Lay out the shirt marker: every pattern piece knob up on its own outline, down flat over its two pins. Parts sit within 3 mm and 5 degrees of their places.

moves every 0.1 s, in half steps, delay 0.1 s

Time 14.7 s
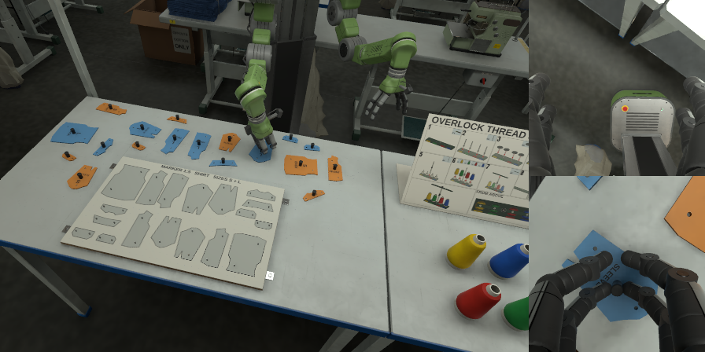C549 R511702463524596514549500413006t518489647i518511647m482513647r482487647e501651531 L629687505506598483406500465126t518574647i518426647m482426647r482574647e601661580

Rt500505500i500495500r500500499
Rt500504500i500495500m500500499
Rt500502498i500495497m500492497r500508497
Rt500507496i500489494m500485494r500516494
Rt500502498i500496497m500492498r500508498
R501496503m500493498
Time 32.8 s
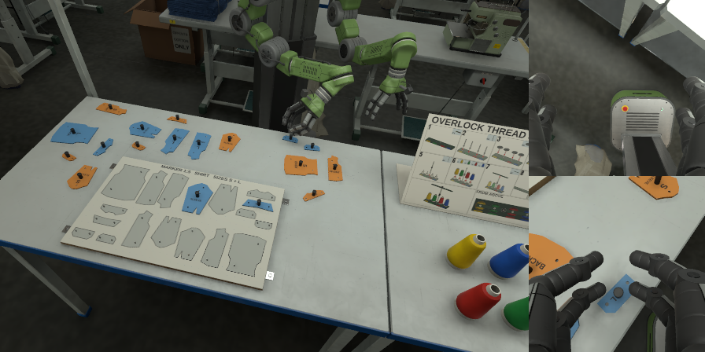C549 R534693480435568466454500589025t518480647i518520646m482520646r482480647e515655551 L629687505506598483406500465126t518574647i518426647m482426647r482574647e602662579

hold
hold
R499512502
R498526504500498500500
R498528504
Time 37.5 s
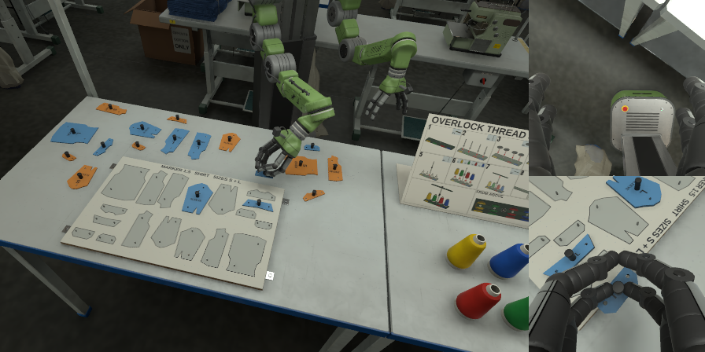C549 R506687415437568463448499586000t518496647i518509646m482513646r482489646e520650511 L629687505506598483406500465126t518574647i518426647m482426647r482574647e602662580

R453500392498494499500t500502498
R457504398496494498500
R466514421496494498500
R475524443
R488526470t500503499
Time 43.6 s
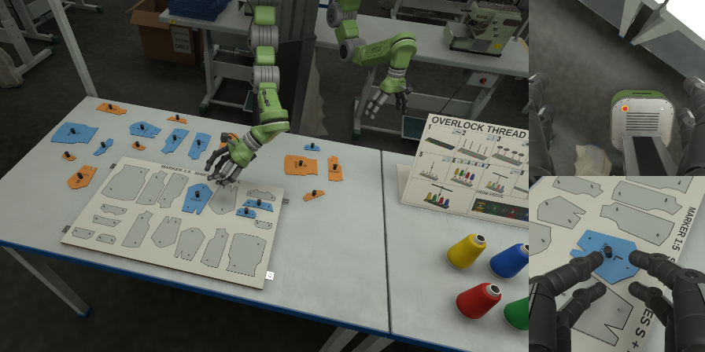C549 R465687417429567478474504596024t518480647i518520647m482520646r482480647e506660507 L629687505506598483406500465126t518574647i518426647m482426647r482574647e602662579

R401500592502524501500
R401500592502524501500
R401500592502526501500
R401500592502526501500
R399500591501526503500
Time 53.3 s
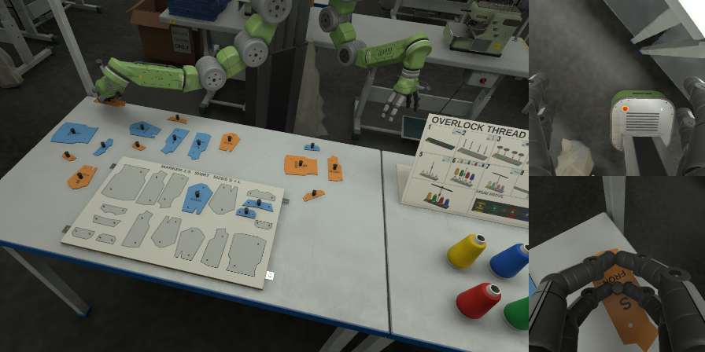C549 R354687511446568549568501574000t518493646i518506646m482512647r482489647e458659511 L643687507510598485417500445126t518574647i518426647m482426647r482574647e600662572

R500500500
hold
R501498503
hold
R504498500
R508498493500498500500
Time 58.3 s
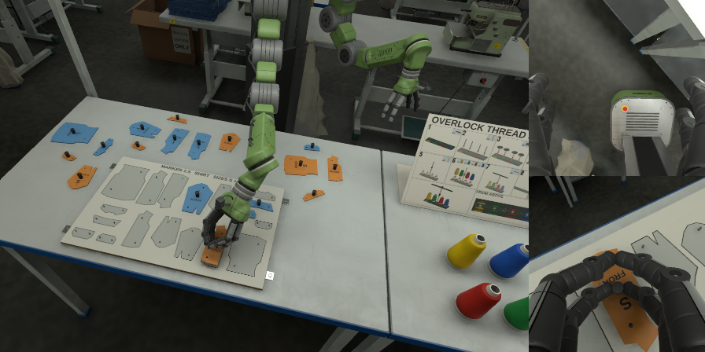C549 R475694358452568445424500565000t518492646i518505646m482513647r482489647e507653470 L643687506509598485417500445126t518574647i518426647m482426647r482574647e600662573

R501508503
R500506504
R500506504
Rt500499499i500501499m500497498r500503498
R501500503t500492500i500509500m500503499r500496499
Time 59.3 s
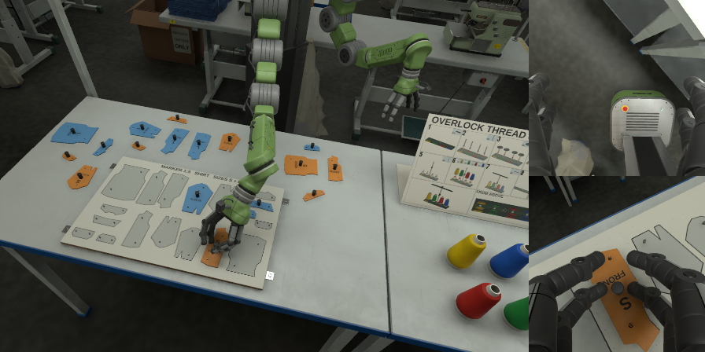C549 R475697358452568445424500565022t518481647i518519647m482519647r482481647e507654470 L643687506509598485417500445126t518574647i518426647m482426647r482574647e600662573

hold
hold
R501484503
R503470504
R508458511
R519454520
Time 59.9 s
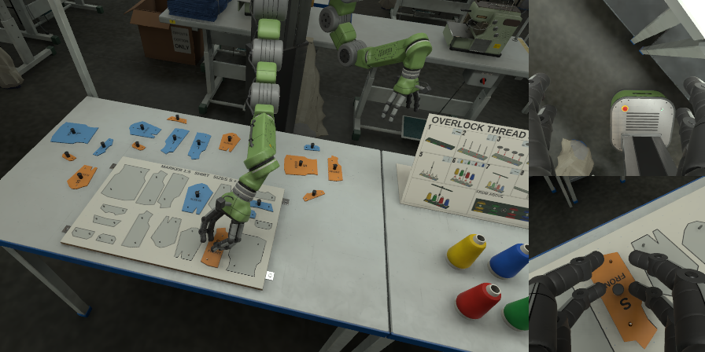C549 R476693358452568445424500565024t518480647i518520647m482520647r482480647e507654470 L643687506509598485417500445126t518574647i518426647m482426647r482574647e600662573

R541462538
R564478556503500499500
R581492571504498497500
R590496580
R593500584503498499500
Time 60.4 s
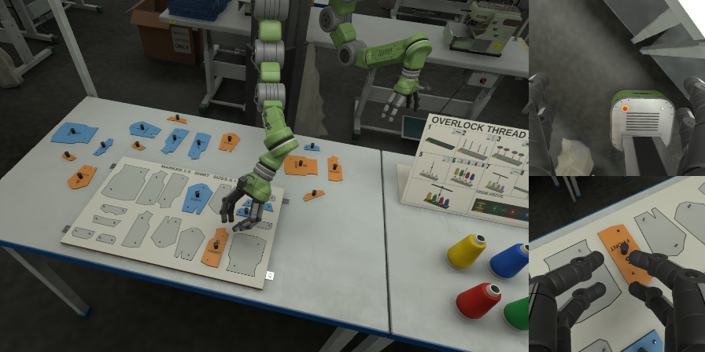C549 R491687371454570445423500564024t518480647i518520647m482520647r482480647e512659479 L643687506509598485417500445126t518574647i518426647m482426647r482574647e600662573

R594500584504498497500e530530557
R594500584504498497500e527526554
R593500582504498497500e527520549
R593500582505498498500
R593500582
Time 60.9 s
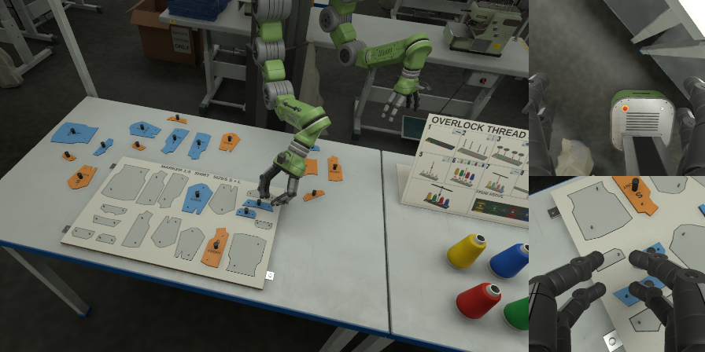C549 R517687394457572445422501562024t518480647i518520647m482520647r482480647e520667496 L643687507509598485417500445126t518574647i518426647m482426647r482574647e600662572

R593502582504498497500
R594502584504498497500
R593500584504498497500
R593500582505498498500
R593502582505498498500
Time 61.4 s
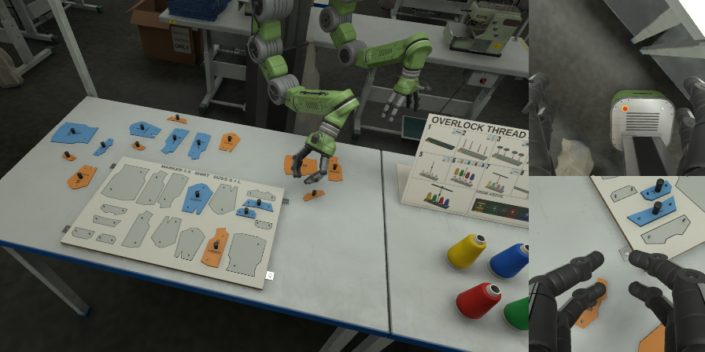C549 R545687419460574446420500560024t518480647i518520647m482520647r482480647e526669509 L644687507509598485417500445126t518574647i518426647m482426647r482574647e600662572

R593502582
R592504581504498497500
R585508576504498497500
R568516560
R549524544503498499500
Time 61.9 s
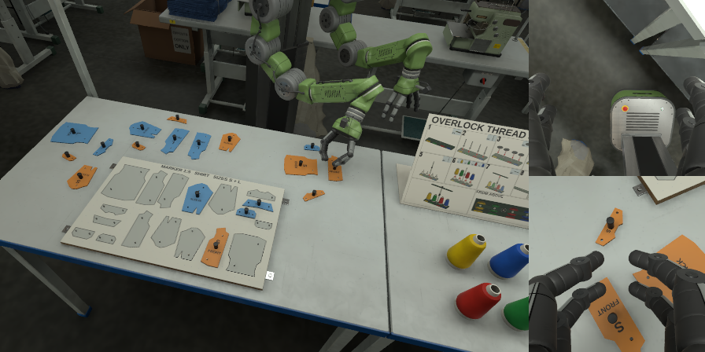C549 R568689439462576447419500559024t518480647i518520647m482520647r482480647e533667515 L644687507509598485417500445126t518574647i518426647m482426647r482574647e600662572

R526526524
R509520509
R501510503501500498500
hold
hold
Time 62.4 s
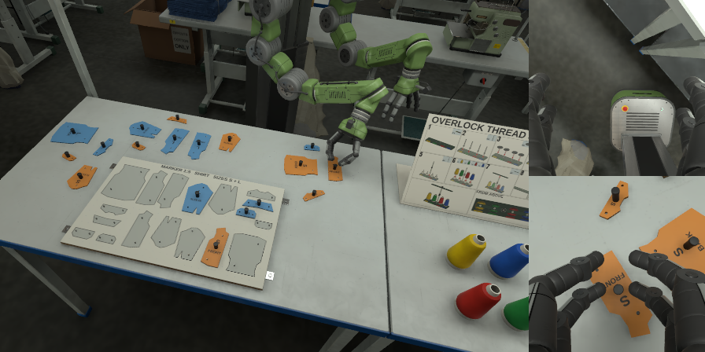C549 R572694442462576447419500558024t518480647i518520647m482520647r482480647e534668516 L644687507509598485417500445126t518574647i518426647m482426647r482574647e600662572

hold
hold
hold
R497500501
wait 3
R498512499
R498524499
R497526501
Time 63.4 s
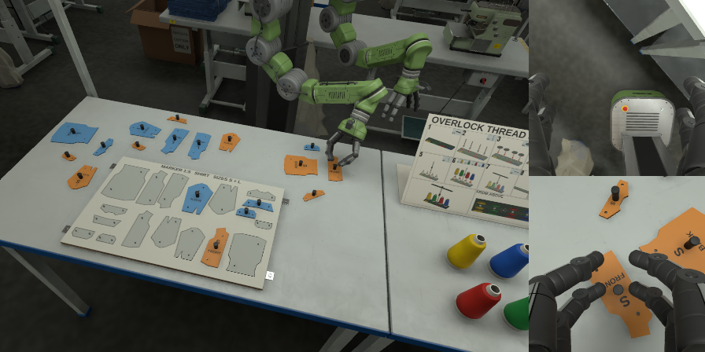C549 R572695442463577448419500558024t518480647i518520647m482520647r482480647e534668516 L644687507509598485417500445126t518574647i518426647m482426647r482574647e600662572

R496522503t500503500i500497500m500497500r500503500
R497516501t500506500i500495500m500495500r500505500
R499510502i500495500r500505500
Rt500506500i500494500m500495500r500505500
Rt500506500i500494500m500495500r500505500
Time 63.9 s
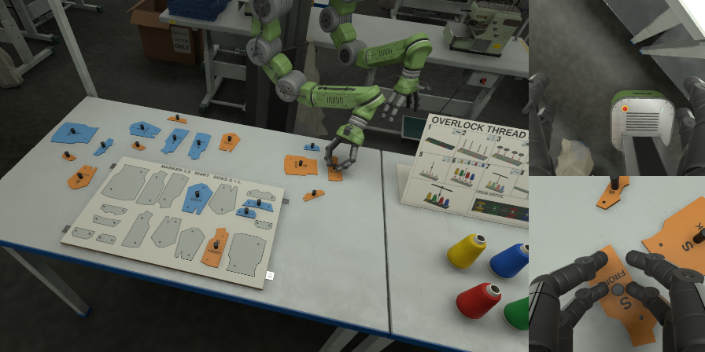C549 R572700442463576448419500558015t518485647i518516647m482516647r482484647e533670516 L644687507509598485417500445126t518574647i518426647m482426647r482574647e600662572

Rt500506500i500494500m500495500r500505500
R497500501t500506500i500494500m500495500r500505500
Rt500506500i500494500m500499500r500501500
Rt500502499i500497499m500498499r500502499
Rt500503498i500494497m500492497r500508497
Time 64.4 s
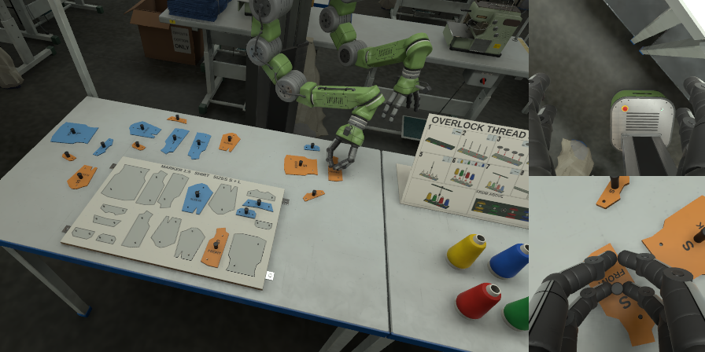C549 R572701442463576447419500558000t518494647i518508647m482513647r482487648e533670516 L644687507509598485417500445126t518574647i518426647m482426647r482574647e600662572

Ri500495497m500492497r500508497
Ri500496498m500493498
Rm500494498r500507498
R499496502t500502499
R499482502
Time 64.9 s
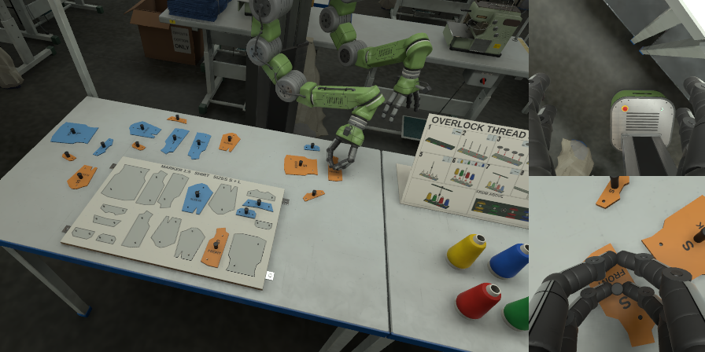C549 R572701442463576448419500558000t518494646i518507646m482512647r482488647e533670516 L644687507509598485417500445126t518574647i518426647m482426647r482574647e600662572

R496466500
R487450496
R478442491
R472454489500502500500
R472474489
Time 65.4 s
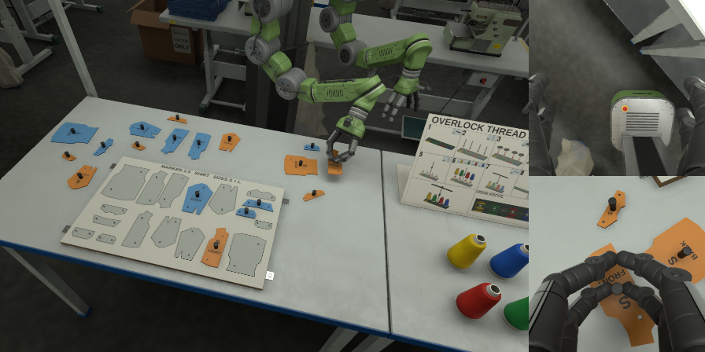C549 R569690440463577447419500558000t518494646i518507646m482512647r482488647e533667515 L644687507509598485417500445126t518574647i518426647m482426647r482574647e600662572

R483488494
hold
hold
hold
hold
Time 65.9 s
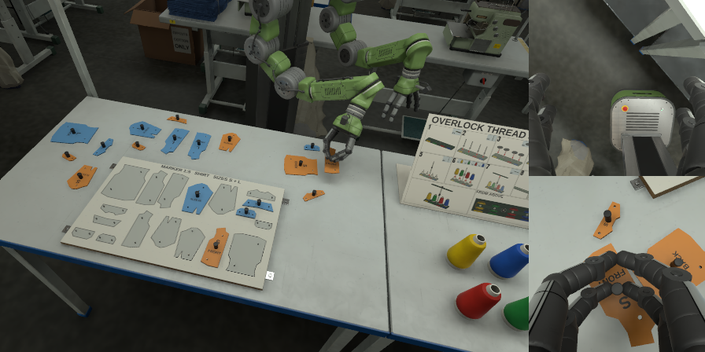C549 R566688439462577448419500559000t518494646i518507646m482512647r482488647e532666515 L644687507509598485417500445126t518574647i518426647m482426647r482574647e600662572

R493498496
R481498488
R457500474
R434500458
R412498443500502500500
R394498434
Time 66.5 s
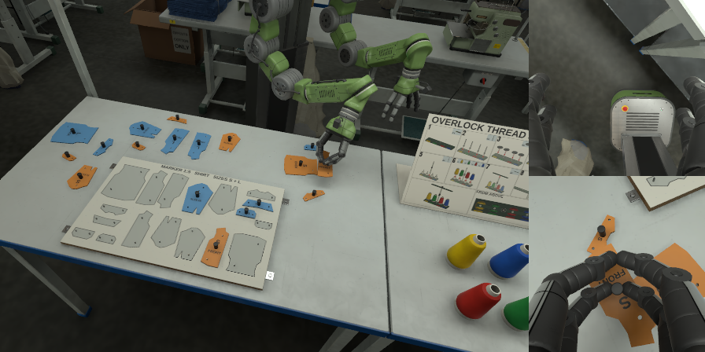C549 R555688431462577448419500559000t518494646i518507646m482512647r482488647e526668514 L644687507509598485417500445126t518574647i518426647m482426647r482574647e600662572

R387498431498502499500
R384498432
R383498434
R382498435497502501500
R382498437
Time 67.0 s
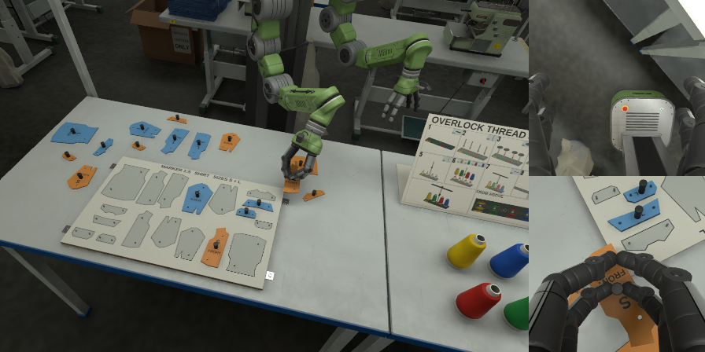C549 R524688412462577449420501560000t518494646i518507646m482512647r482488647e518670508 L644687507509598485417500445126t518574647i518426647m482426647r482574647e600662572

R383496438
R380496441500502500500
R379498443
R378498444497502501500
R376496448
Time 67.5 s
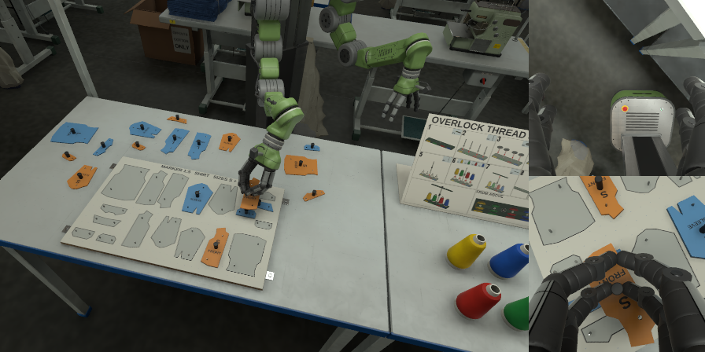C549 R491688395461577450421501562000t518494646i518507646m482512647r482488647e510668497 L643687507509598485417500445126t518574647i518426647m482426647r482574647e600662572

R377496451
R376498452
R375496454497502501500
R375496456
R375496459500502500500
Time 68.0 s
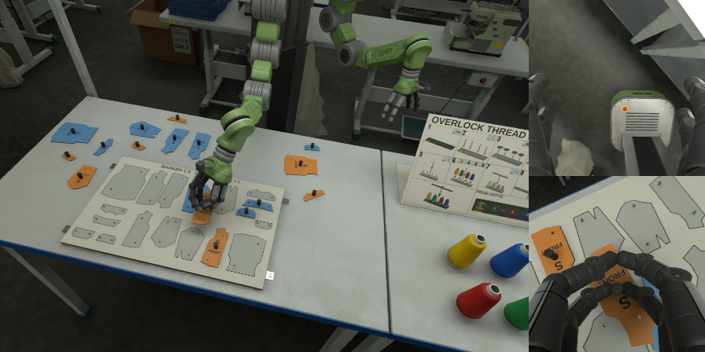C549 R460688383461577449422501562000t518494646i518507646m482512647r482488647e499663487 L643687506509598485417500445126t518574647i518426647m482426647r482574647e600662572

R376496461500502500500
R376498466
R384504469
R406514478497502501500
R436524486
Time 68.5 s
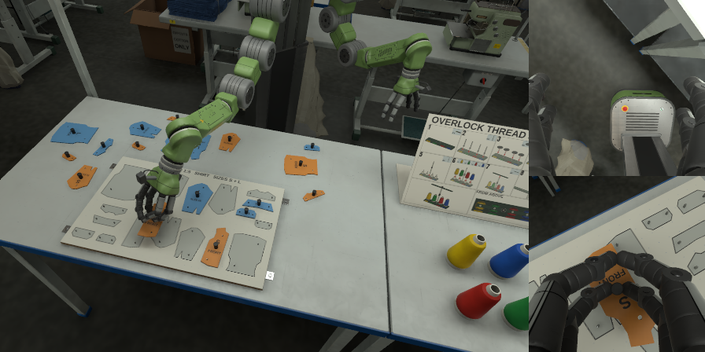C549 R426689372460577450423501564000t518494646i518507646m482512647r482488647e482650473 L643687506509598485417500445126t518574647i518426647m482426647r482574647e600662573

R465524494
R489516499
R500508500
R502502501
hold
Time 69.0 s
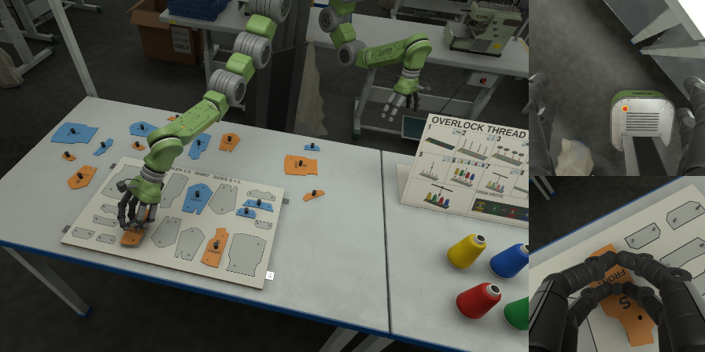C549 R417695369459576450423501564000t518494646i518507646m482512647r482488647e477645470 L643687506509598485417500445126t518574647i518426647m482426647r482574647e600662572

hold
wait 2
R503496504
R504494504
hold
hold
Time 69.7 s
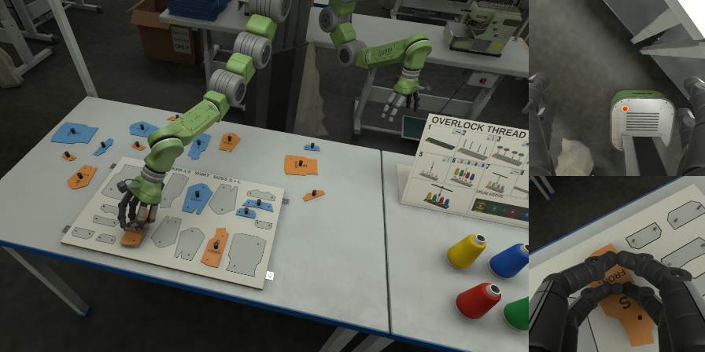C549 R417694369459576450423502564000t518494646i518507646m482512647r482488647e477646470 L643687506509598485417500445126t518574647i518426647m482426647r482574647e600662572

hold
R500502504501498503500
R500504504500498504500
R501506503
R503508504
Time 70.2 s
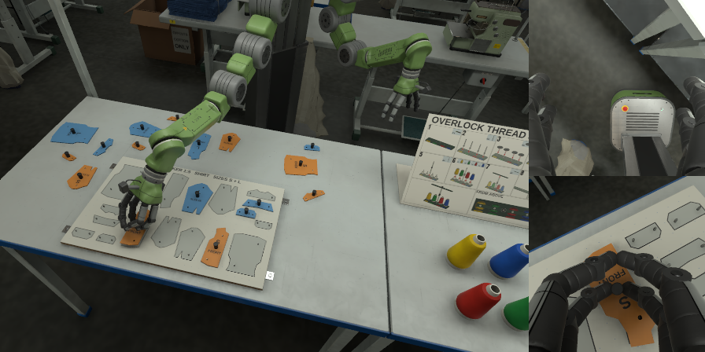C549 R417695369458576450423500564000t518494646i518507646m482512647r482488647e477646470 L643687506509598485417500445126t518574647i518426647m482426647r482574647e600662572

R503508504
R501506503r500506497
Rt500498499i500501499m500497498r500503498
R501500503t500491500i500508500m500503499r500497499
Rt500487501i500512501m500507500r500493500
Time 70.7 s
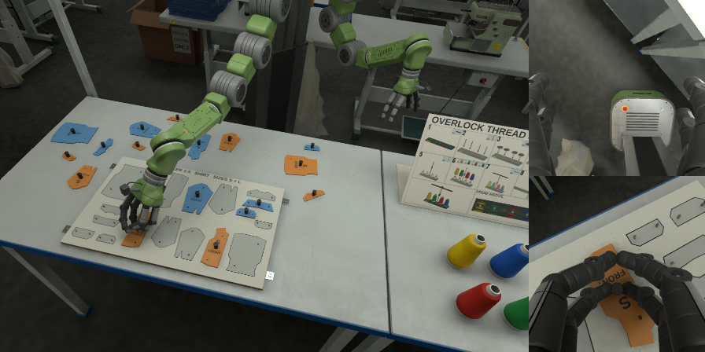C549 R417698369458576450423500564001t518491646i518508646m482513646r482487647e477647470 L643687506509598485417500445126t518574647i518426647m482426647r482574647e600662572

Rt500489501i500512501m500508500r500492500
hold
Rm500503500r500497500
hold
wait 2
R500484504
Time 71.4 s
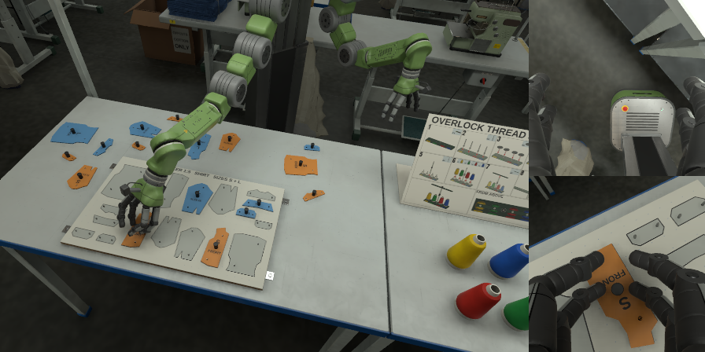C549 R417698369458576450423500564024t518480647i518520647m482520647r482480647e477647470 L643687506509598485417500445126t518574647i518426647m482426647r482574647e600662572

R499470506
R497458514502502501500
R494454530503508499500
R484464559501516498500
R475480588502522496500
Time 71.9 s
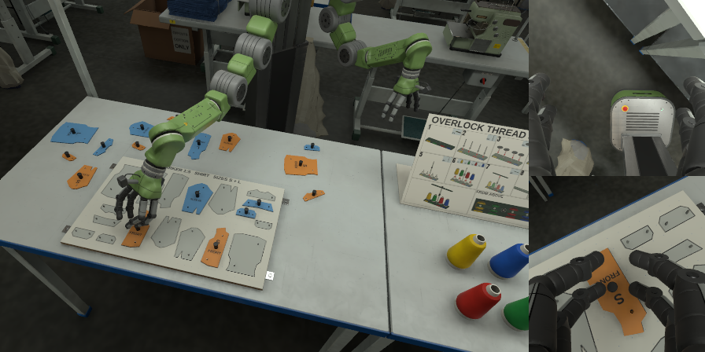C549 R416690372457576451424499565024t518480647i518520647m482520647r482480647e478647472 L643687506509598485417500445126t518574647i518426647m482426647r482574647e600662572

R468492611504528496500
R465496625504532496500
R465500630504534496500
R462500631505534494500
R462500631505534494500
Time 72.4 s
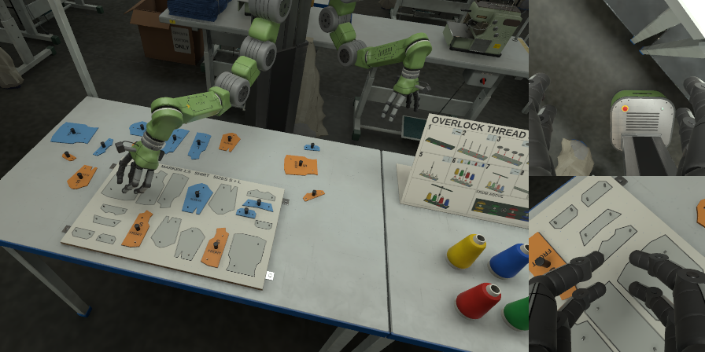C549 R407688406449579467446500584024t518480647i518520647m482520647r482480647e479659490 L643687507509598485417500445126t518574647i518426647m482426647r482574647e600662572

R462500631504534493500
R462500631503534495500
R460500630503536495500
R462504626504534493500
R465508621504532493500
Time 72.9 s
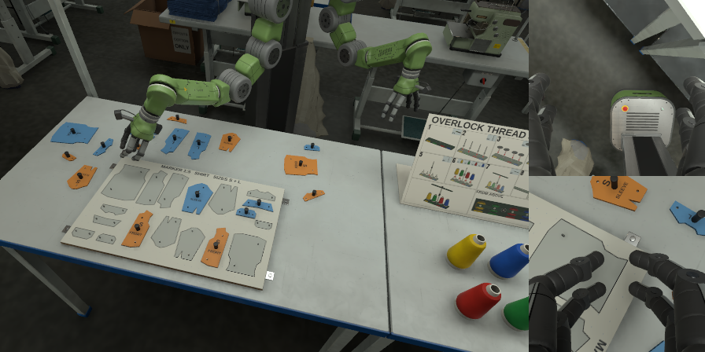C549 R396688441446583485475501597024t518480647i518520647m482520647r482480647e479664504 L643687507509598485417500445126t518574647i518426647m482426647r482574647e600662572

R473516596503526495500
R479524570502520496500
R489526541
R496520518502504501500
hold
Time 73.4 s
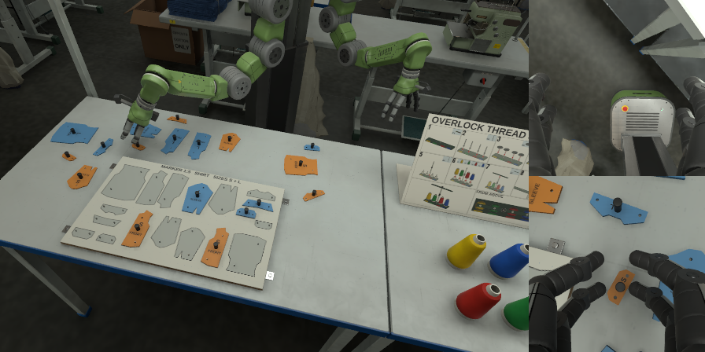C549 R391693460448585495492501600024t518480647i518520647m482520647r482480647e480666509 L643687507509598485417500445126t518574647i518426647m482426647r482574647e600662572

R501500503
hold
hold
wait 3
R501500503
hold
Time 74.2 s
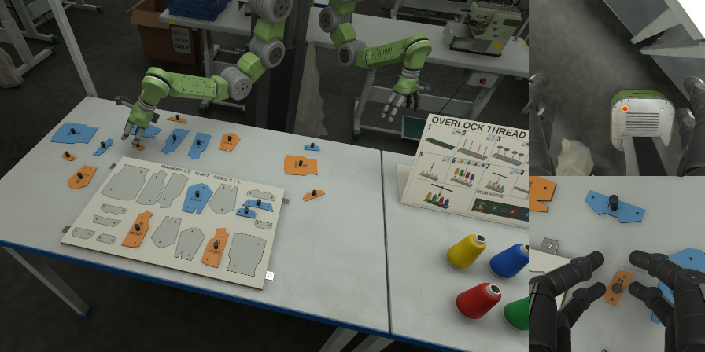C549 R391694460447585496492500600024t518480647i518520647m482520647r482480647e480667509 L643687506509598485417500445126t518574647i518426647m482426647r482574647e600662572

hold
hold
R499510502
R499522502
R501526503
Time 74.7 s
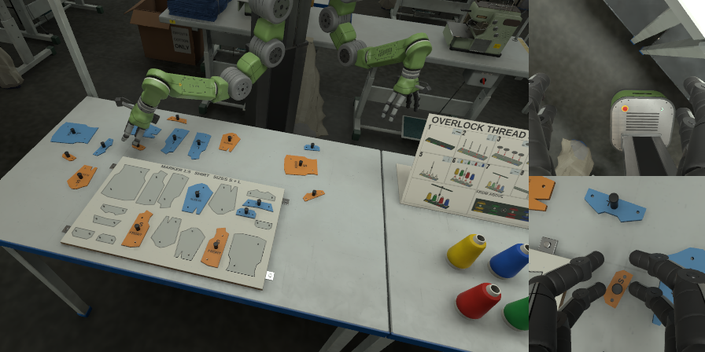C549 R390697460447585496492500600024t518480647i518520647m482520647r482480647e480667509 L643687506509598485417500445126t518574647i518426647m482426647r482574647e600662572

R501522503t500503500i500497500m500497500r500503500
R501514503t500505500i500495500m500495500r500505500
R501508503t500505500i500495500r500505500
R501504503t500505500i500495500m500495500r500506500
Rt500505500i500495500m500495500r500506500
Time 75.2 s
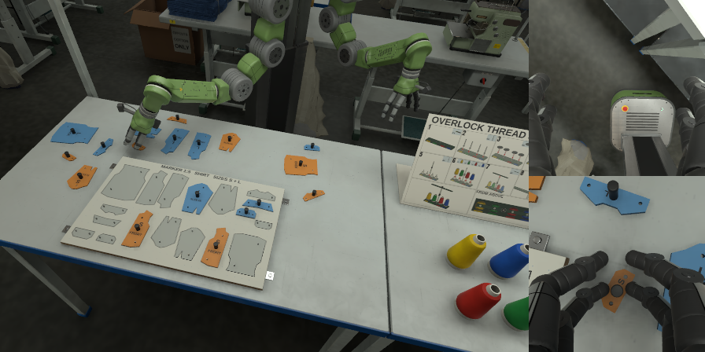C549 R390701460447585496492500600014t518486647i518515647m482515647r482485647e481669510 L643687507509598485417500445126t518574647i518426647m482426647r482574647e600662572

Rt500505500i500495500m500495500r500506500
Rt500505500i500495500m500495500r500506500
Rt500505500i500495500m500500499r500501499
Rt500505500i500495500m500500499r500500499
Rt500504500i500495500
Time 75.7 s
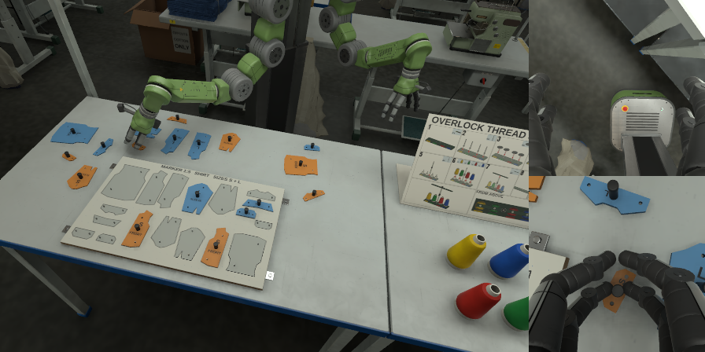C549 R390701460447585496492500600000t518493647i518509647m482514647r482488647e481669510 L643687506509598485417500445126t518574647i518426647m482426647r482574647e600662572

Rt500502499i500496498m500494498r500507498
Rt500506496i500491495m500487496r500514495
Rt500504497i500493496m500489497r500512496
R502490501t500502499i500497498m500494498r500507498
R502474501m500494498
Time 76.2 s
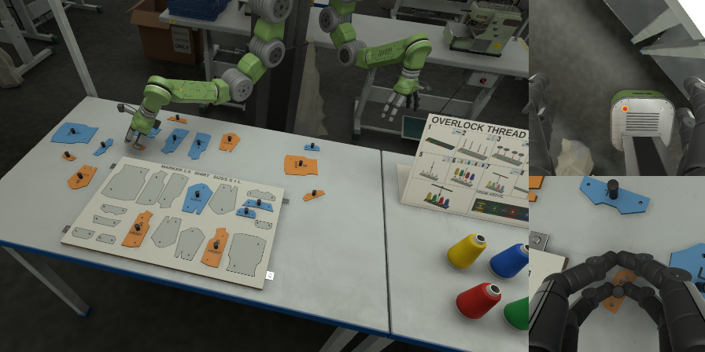C549 R390701460447585496492500600000t518494646i518507646m482513647r482489647e481668510 L643687506509598485417500445126t518574647i518426647m482426647r482574647e600662572

R504458500
R513444495t500502499e495490488
R521446490e497490487
R522464486e503490490
R520480487e502492492
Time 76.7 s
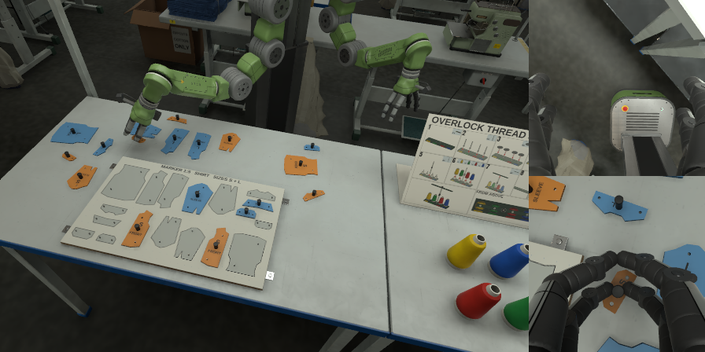C549 R394689458447585496492500600000t518494646i518507646m482513647r482489647e480666508 L643687507509598485417500445126t518574647i518426647m482426647r482574647e600662572

Re502500496
hold
hold
hold
R507496499498498499500
R518496491
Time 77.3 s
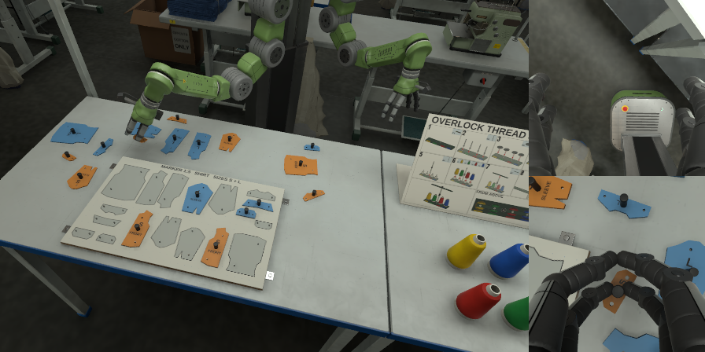C549 R396688457447585496492500600000t518494646i518507646m482513647r482489647e481666507 L643687506509598485417500445126t518574647i518426647m482426647r482574647e600662572

R539498475500496500500
R563498458
R586496442500494500500
R601496431500492500500
R608498426500492500500
